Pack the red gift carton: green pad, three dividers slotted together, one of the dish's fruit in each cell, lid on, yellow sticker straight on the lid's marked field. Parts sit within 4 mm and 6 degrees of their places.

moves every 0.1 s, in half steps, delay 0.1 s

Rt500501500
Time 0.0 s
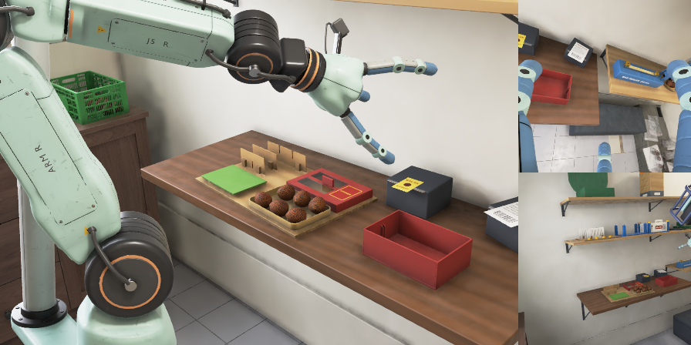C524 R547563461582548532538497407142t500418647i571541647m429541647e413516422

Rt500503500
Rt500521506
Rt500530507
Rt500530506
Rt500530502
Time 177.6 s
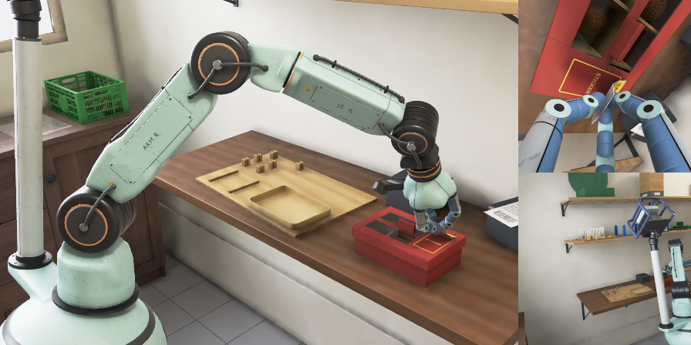C524 R581637497525594522571467562000t500492646i506504646m494504646e485552493

hold
hold
hold
R495500497
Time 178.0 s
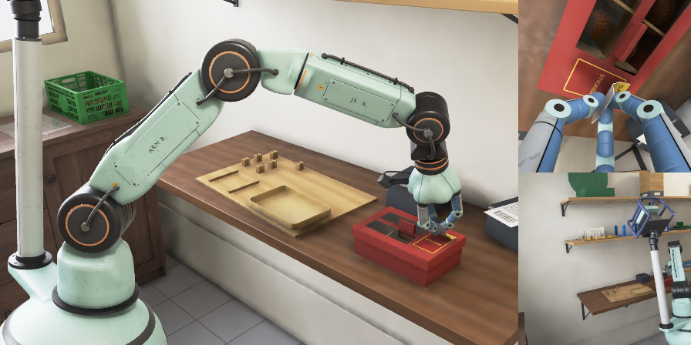C524 R581637497520596518573474563000t500492646i506504646m494504646e486553493

R488500494
R488500492
R490502494
R493506495500502502500
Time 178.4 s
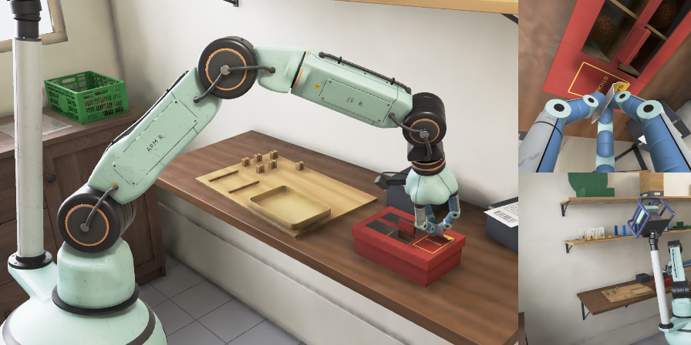C524 R579637496520596518573473563000t500492646i506504646m494504646e484551493

R497508497499502504500
R498510498495500505500
R500512500494500508500
R500512502491500512500
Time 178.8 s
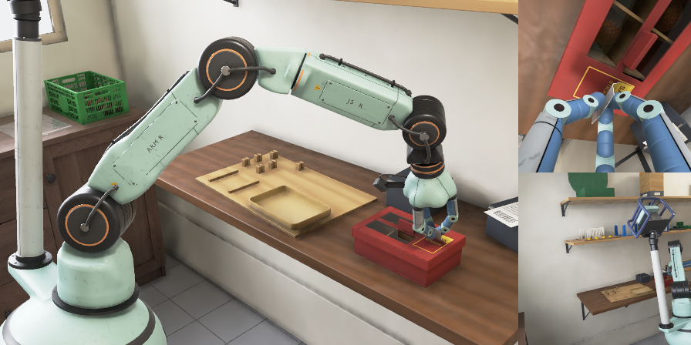C524 R578639495518597516574476563000t500492646i506504646m494504646e485552493

R500512502487500515500
R502510502486498518500
R502508502486498518500
hold
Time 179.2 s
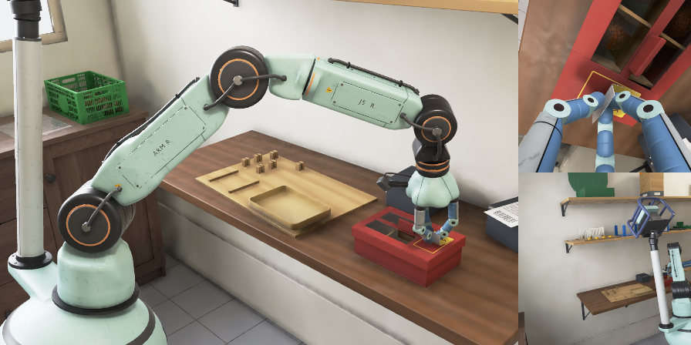C524 R578641495505600506575492565000t500492646i506504646m495504646e491559495

R500502502497500503500
hold
hold
R500500500498500502500t500507496i492495495m508495495
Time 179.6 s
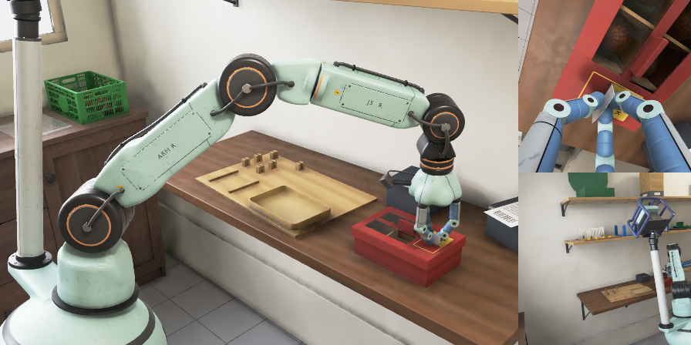C524 R578642495503600503575496565000t500492646i506504646m495504646e492560495

R502500500t500502499i497498499m503498499
R502502502497500505500t500499500i501501500m499501500
R502502502495500505500t500497500i503502500m497502500
R503502503495500505500t500495500i505503500m495503500
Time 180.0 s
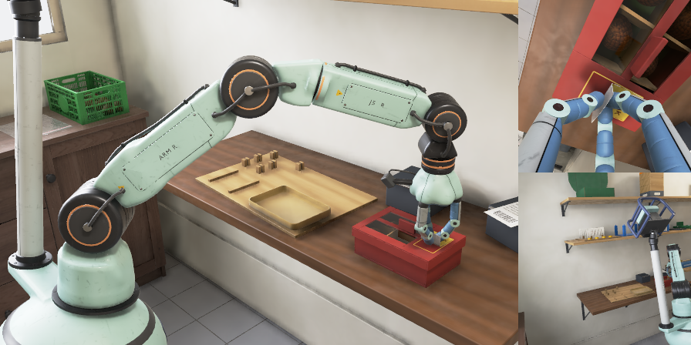C524 R578642495501600502576498566000t500491647i507504646m494504646e493562495

R503502503495500505500t500492499i507504500m493504500
R502502502495500505500t500491500m493503501
R502504502495500507500m494503501
R502504502495500507500t500496500i504502502m494503502
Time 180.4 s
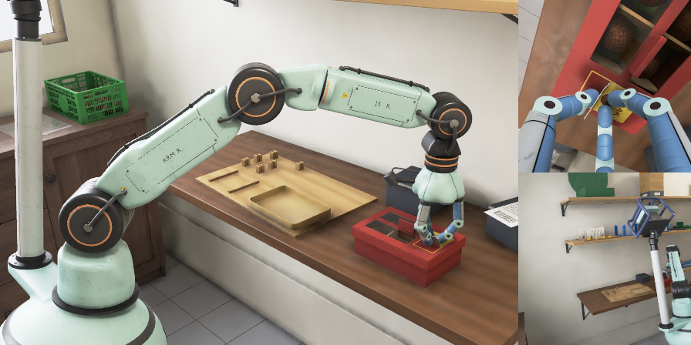C524 R579642495497600498576504565012t500483647i511507645m490506645e495565496

R502504502495500505500i504502502m494504502
R500506502497500503500i504503502m494504502
R500510502498500502500t500500499i502502501m497503501
Rt500505498i497499499m503499499
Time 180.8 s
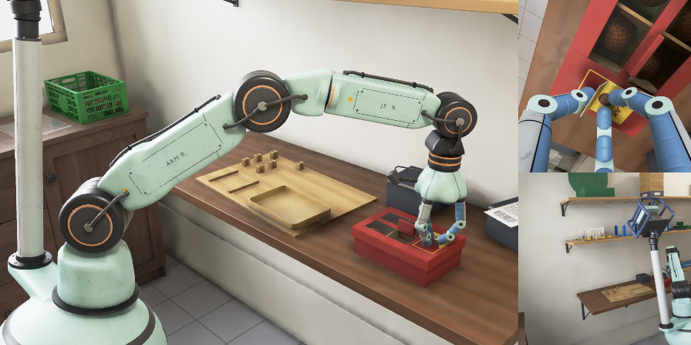C524 R579643496493600495575509565017t500480647i512507645m487507645e498569497

Rt500508497i493497497m508496497
Rt500509497i491496496m510495496
hold
hold
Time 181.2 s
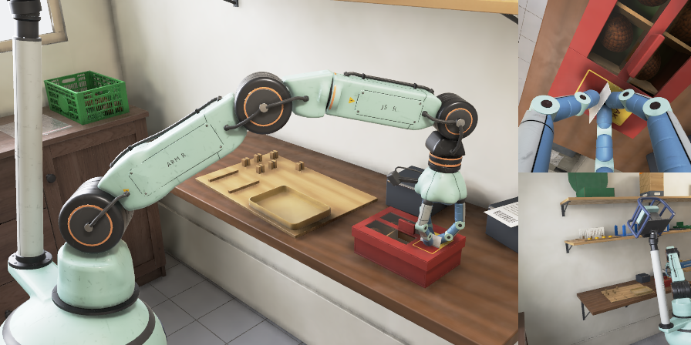C524 R579643496492600495575509565004t500486644i507504643m493504643e498569497

R500506500t500501501i500500501m500500501
Rt500500501i501501501m499501501
R500508500t500498501i502501502m498502502
Rt500498501i502502502m498502502
